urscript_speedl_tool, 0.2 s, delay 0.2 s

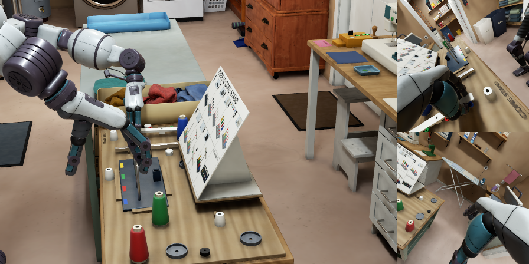R -195 567 1106, 0 100 0, 99 0 15, 119, tips 21 -14 152, 30 130 154, 6 130 155. L -254 919 2078, 1 100 0, -20 0 98, 16, tips 22 -38 153, 34 -74 154, 10 -75 155. Base. Camera 971, -1 41 91, 100 2 0

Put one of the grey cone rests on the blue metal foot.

speedl(in_tool([0.000, 0.000, 0.000, 0.00, 0.00, 0.00]), a=5) # right
rq_move(0) # right
set_thumb([0.000, 0.000, 0.000]) # right
set_index([0.000, 0.000, 0.000]) # right
set_middle([0.000, 0.000, 0.000]) # right
speedl(in_tool([0.002, -0.081, -0.161, 0.03, 0.00, -0.70]), a=5) # left
rq_move(253) # left
set_thumb([0.000, 0.000, 0.000]) # left
set_index([0.000, 0.000, 0.000]) # left
set_middle([0.000, 0.000, 0.000]) # left
set_base([0.000, 0.000, 0.00])
